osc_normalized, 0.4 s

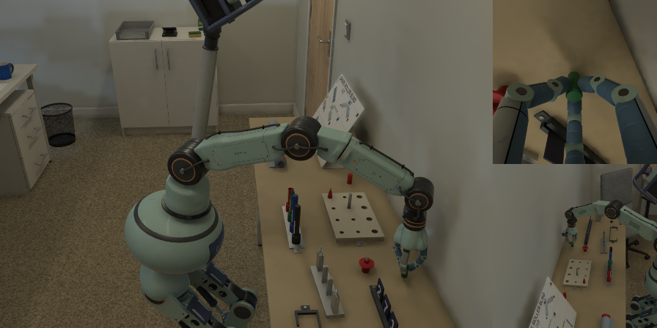R 641 -65 825, 1 0 -100, 68 -73 1, 12, tips 0 -14 146, 12 6 146, -13 7 146. Base. Camera 484 -1245 1793, -23 84 -49, 97 26 -1

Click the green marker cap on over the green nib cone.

[-0.089, 0.045, 0.480, 0.000, -0.003, -0.014, 0.88, 0.000, 0.000, 0.000, 0.000, 0.000, 0.000, 0.000, 0.000, 0.000, 0.000, 0.000, 0.000]
